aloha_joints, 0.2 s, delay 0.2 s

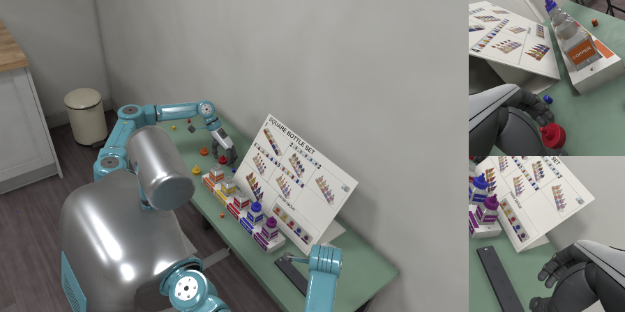R joints 125 88 -86 125 96 -76 17, 439 -341 153, -1 0 -100, 92 39 -1, 25, tips 15 27 124, 24 67 125, 6 66 125. L joints 98 58 -84 81 116 -67 -54, 573 301 17, -1 0 -100, -34 94 0, 47, tips 15 -16 124, 24 -78 126, 6 -77 126. Torso joints 198. Base. Camera -148 -657 1092, 47 58 -66, 81 -59 6
[1.704, 1.018, -1.465, 1.406, 2.026, -1.173, -0.935, 0.49, 0.015, -0.016, 0.124, 0.024, -0.078, 0.126, 0.006, -0.077, 0.126, 2.189, 1.539, -1.494, 2.189, 1.676, -1.323, 0.296, 0.26, 0.015, 0.027, 0.124, 0.024, 0.067, 0.125, 0.006, 0.066, 0.125, 0.198, 0.000, 0.000, 0.000]

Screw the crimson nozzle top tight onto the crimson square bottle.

[1.700, 1.018, -1.464, 1.407, 2.025, -1.170, -0.937, 0.25, 0.015, -0.028, 0.124, 0.024, -0.064, 0.126, 0.006, -0.065, 0.126, 2.189, 1.539, -1.494, 2.189, 1.676, -1.323, 0.296, 0.26, 0.015, 0.027, 0.125, 0.024, 0.067, 0.125, 0.006, 0.067, 0.125, 0.198, 0.000, 0.000, 0.000]
